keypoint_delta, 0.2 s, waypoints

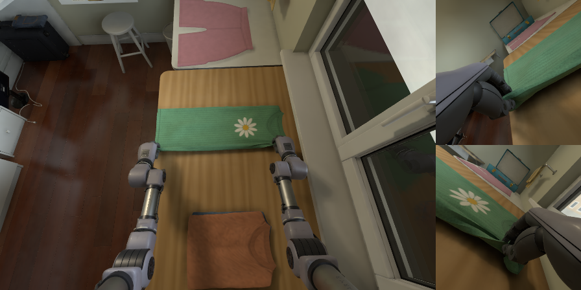R 285 888 345, -2 94 34, -4 -34 94, 0, tips 16 45 122, 22 59 126, 5 58 126, -11 52 122, -29 52 109. L -297 887 316, -2 94 34, 5 34 -94, 0, tips 16 -44 122, 22 -60 126, 5 -58 126, -11 -53 122, -29 -53 109. Base. Camera 921, 0 93 36, 100 0 0

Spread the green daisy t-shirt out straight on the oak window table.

R500502499t503527485i498478490m500489494r500499500l500500500 L500502498t503473486i498521491m500511495r500502499l500500500 B500500500
